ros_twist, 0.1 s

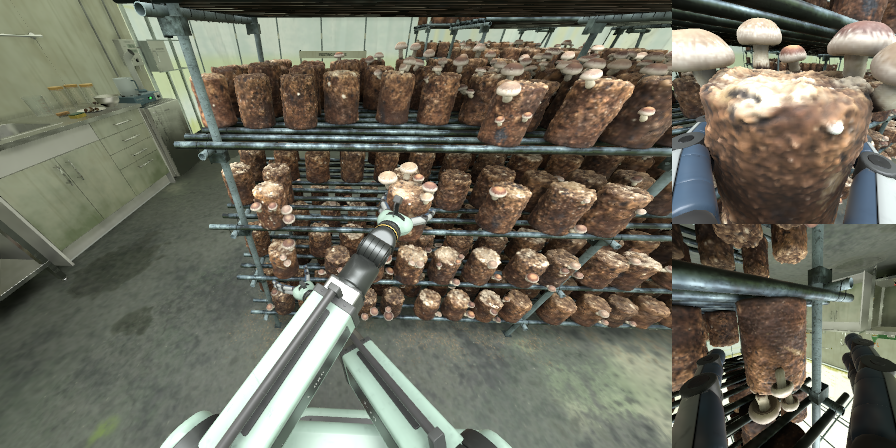R 657 224 607, 75 64 -17, -65 76 0, 126, tips 0 -76 146, 12 74 147, -12 74 146. L 605 -185 1023, 87 -49 -9, -49 -87 0, 120, tips 0 70 146, 12 -67 148, -12 -67 147. Camera 47 3 1400, 78 3 -63, 4 -100 0

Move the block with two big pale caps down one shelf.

right_twist: {linear: {x: 0.000, y: 0.000, z: 0.000}, angular: {x: 0.00, y: 0.00, z: 0.00}}
right_gripper: {position: 0.126}
right_thumb: {thumb_x: 0.000, thumb_y: 0.000, thumb_z: 0.000}
right_index: {index_x: 0.000, index_y: 0.000, index_z: 0.000}
right_middle: {middle_x: 0.000, middle_y: 0.000, middle_z: 0.000}
left_twist: {linear: {x: 0.000, y: 0.000, z: 0.000}, angular: {x: 0.00, y: 0.00, z: 0.00}}
left_gripper: {position: 0.105}
left_thumb: {thumb_x: 0.000, thumb_y: 0.000, thumb_z: 0.000}
left_index: {index_x: 0.000, index_y: 0.000, index_z: 0.000}
left_middle: {middle_x: 0.000, middle_y: 0.000, middle_z: 0.000}
